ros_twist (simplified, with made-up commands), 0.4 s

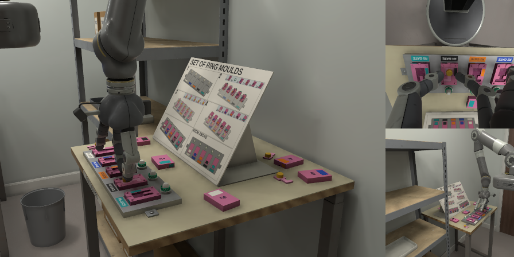R 311 -77 58, 0 3 -100, 3 100 3, 25, tips 0 -26 175, 30 124 157, 0 23 178, -30 123 159. Base. Camera 95 -827 376, 45 85 -28, 89 -46 0

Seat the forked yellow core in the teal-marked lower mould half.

twist: {linear: {x: 0.043, y: 0.141, z: 0.038}, angular: {x: 0.03, y: 0.05, z: 0.03}}
gripper: {position: 0.027}
thumb: {thumb_x: 0.000, thumb_y: 0.000, thumb_z: 0.000}
index: {index_x: 0.000, index_y: 0.000, index_z: 0.000}
middle: {middle_x: 0.000, middle_y: 0.000, middle_z: 0.000}
ring: {ring_x: 0.000, ring_y: 0.000, ring_z: 0.000}
cmd_vel: {linear: {x: 0.000, y: 0.000}, angular: {z: 0.000}}
